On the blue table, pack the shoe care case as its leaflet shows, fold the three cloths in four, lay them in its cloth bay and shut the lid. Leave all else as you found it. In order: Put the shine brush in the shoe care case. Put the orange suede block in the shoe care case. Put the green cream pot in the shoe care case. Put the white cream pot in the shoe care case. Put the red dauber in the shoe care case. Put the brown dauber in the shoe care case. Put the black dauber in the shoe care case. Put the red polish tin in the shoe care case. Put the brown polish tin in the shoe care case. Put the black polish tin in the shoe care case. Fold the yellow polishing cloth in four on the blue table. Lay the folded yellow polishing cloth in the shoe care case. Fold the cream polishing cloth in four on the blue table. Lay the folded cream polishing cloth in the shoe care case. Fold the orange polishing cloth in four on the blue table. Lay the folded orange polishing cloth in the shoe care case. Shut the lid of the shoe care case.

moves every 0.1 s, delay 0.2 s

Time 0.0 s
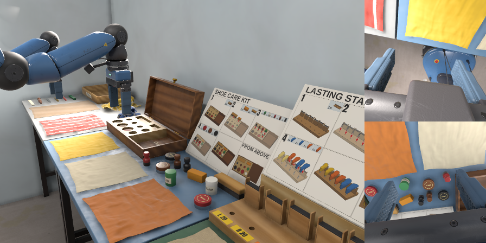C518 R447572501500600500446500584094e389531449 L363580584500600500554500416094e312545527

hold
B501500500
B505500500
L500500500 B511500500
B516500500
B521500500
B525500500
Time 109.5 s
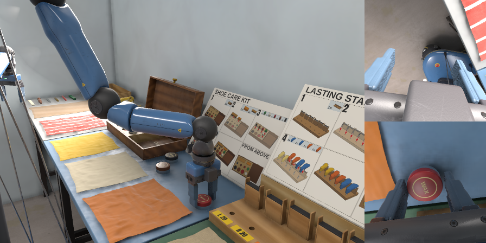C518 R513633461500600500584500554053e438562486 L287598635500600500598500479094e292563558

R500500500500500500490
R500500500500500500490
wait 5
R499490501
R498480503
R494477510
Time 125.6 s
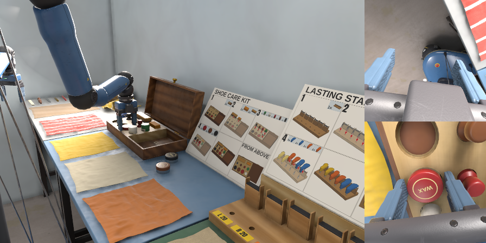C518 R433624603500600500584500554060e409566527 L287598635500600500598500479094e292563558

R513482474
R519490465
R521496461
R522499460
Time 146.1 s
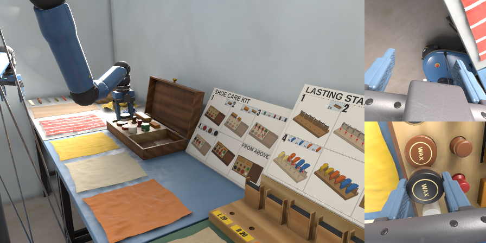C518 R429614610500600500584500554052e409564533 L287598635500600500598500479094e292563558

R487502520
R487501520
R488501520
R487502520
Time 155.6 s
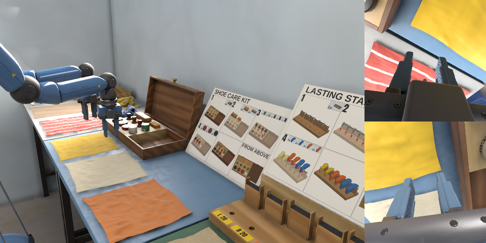C518 R421621571499600500590501543037e364558516 L386618622500600501436500423040e312559591

R499514504500494500500 L514519490500515500497
R499516503500495500500 L512520492500512499500
R499517502500496499500 L509519495500508499500
R500516502 L506518496500505500500
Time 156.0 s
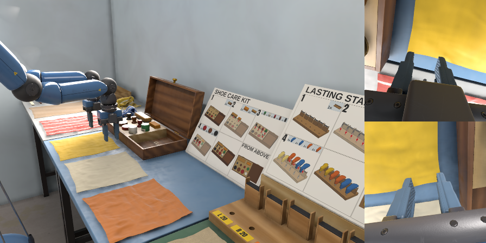C518 R421627573499600499586501551037e365556518 L393627617500600500420500440037e318556590

R500515501501499500500 L504515497
R499509501 L502509499500501500500
R499503500
hold
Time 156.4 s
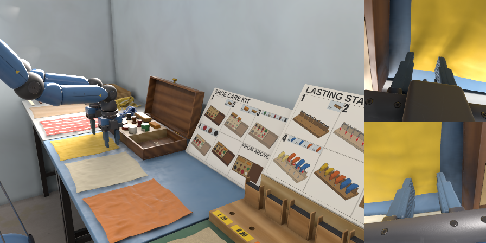C518 R421635574500600500584500554037e366555519 L395634616500600500416500446037e323552591

hold
hold
hold
R500501500 L499501499
L498502498
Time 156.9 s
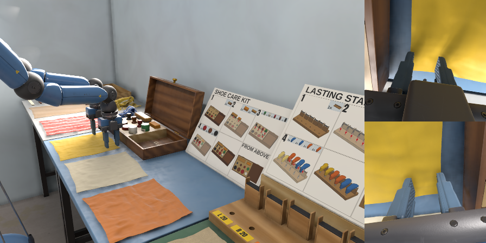C518 R420635574500600500584500554037e366555519 L396634616500600500416500446037e324552591

R500501500 L498503499
R500501500 L499503500
L500502500
R500501500 L500502500
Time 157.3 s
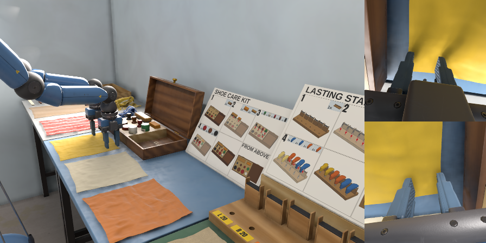C518 R420635574500600500584500554037e366555519 L395635615500600500416500446037e323552591

L500503500
L500503500
R500501500 L499504499
R500501500500500500495 L499504500500500500495
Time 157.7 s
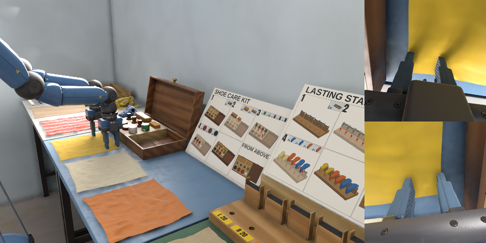C518 R420636574500600500584500554037e366555520 L395636615500600500416500446036e324552591

R500501500 L499503500
hold
R501502500
hold
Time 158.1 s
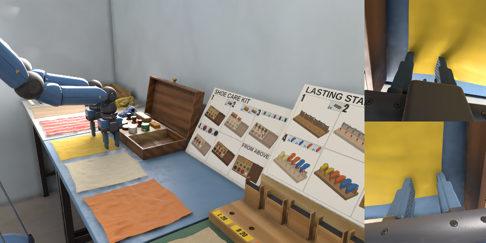C518 R420636574500600500584500554037e366555520 L395636615500600500416500446036e324552591

hold
R500501501500500500496 L499503499500500500496
hold
R500501500
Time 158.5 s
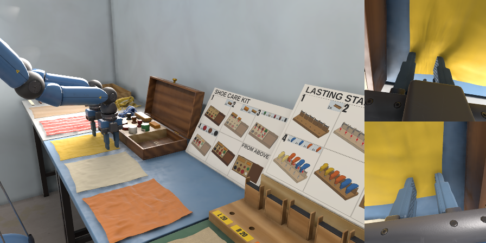C518 R420636574500600500584500554032e367555520 L395636616500600500416500446032e324552591

R500502500
R500502500500500500496 L499503500500500500496
hold
R500502500499500500496 L499504500500500500495
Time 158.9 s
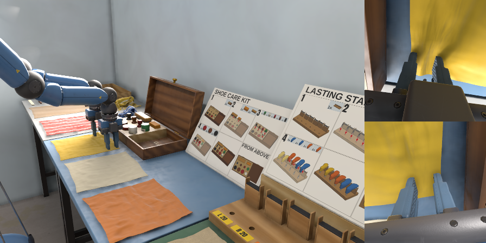C518 R421637574500600500584500554024e367554520 L395636615500600500416501446024e324552591

hold
R500502500500500501496 L499503500499500500497
hold
R500502499500500500496 L499503500500500500495
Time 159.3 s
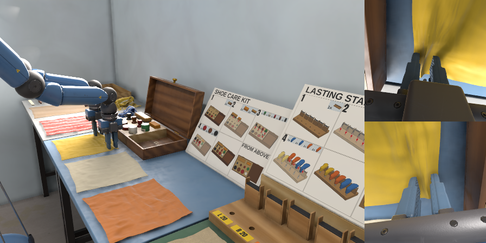C518 R421637574500600500584500554016e367554520 L395636615501600500416501446017e324552591

hold
R499503499
hold
L499504500
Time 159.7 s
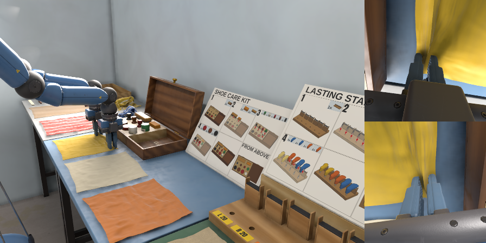C518 R421637574500600500584499554012e367554520 L395636615501600500416501446012e323552591

hold
hold
L499503500
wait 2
R499502500500500501497 L499503500500500501497
R499503500500500501505 L499504500
hold
L499503500
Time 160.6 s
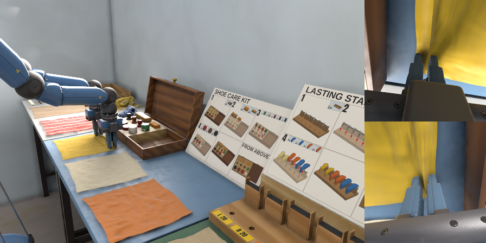C518 R420637574500600501584500554012e367554520 L395636615500600500416501446012e324552591

R500502499
hold
R500503499499500500497 L499504500500500500497
hold
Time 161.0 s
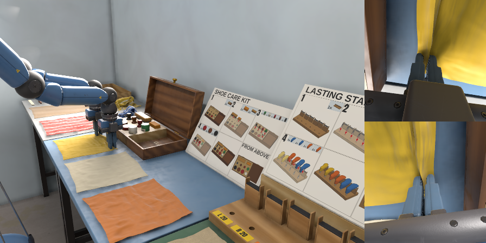C518 R421637574500600501584500554007e367554520 L395636615500600500416500446008e324552591

L498503499
hold
hold
R499502499 L499504500
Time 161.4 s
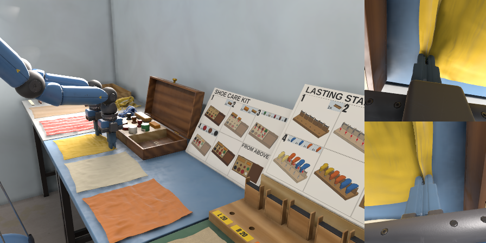C518 R421637574500600500584500554003e367554520 L395636615501600501416501446003e324552591

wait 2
R500503500 L499503500
hold
R500502500
hold
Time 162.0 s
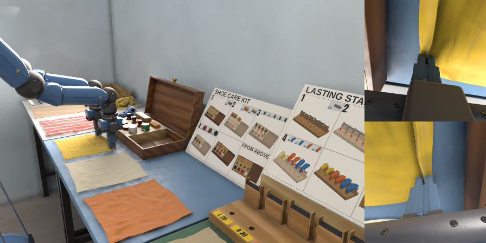C518 R420637574500600500584500554003e367554520 L395636615500600501416501446003e324552591

hold
hold
L499504500
hold
hold
L499503500
hold
hold
hold
hold
L499504500
hold
hold
L499503500
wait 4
L499504500
hold
L499503500
hold
hold
hold
L499504500
hold
L499503500
hold
hold
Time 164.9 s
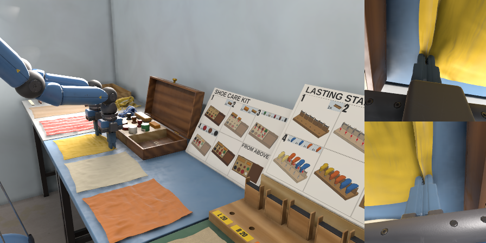C518 R421637574500600500584500554003e367554520 L395636615500600501416501446003e324552591

hold
L499504500
hold
L499503500
hold
hold
hold
L499504500
hold
L499503500
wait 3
L499504500
hold
L499503500
hold
hold
R499495499501499499500 L498497499500500499500
R498487499502499498500 L497489499501500498500
